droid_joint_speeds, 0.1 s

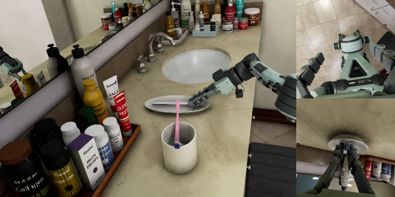R joints 112 34 93 90 126 77 -100, 345 -836 26, 66 -47 -59, 58 82 -1, 10. L joints 143 23 -97 93 139 -102 72, 394 26 249, 0 0 -100, 0 -100 0, 116. Torso joints 239. Camera 757 -136 559, -27 -81 -53, -91 39 -13

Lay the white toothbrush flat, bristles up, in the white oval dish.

[0.00, 0.00, 0.00, 0.00, 0.00, 0.00, 0.00, 0.79, 0.00, 0.00, 0.00, 0.00, 0.00, 0.00, 0.00, 0.00, 0.000]
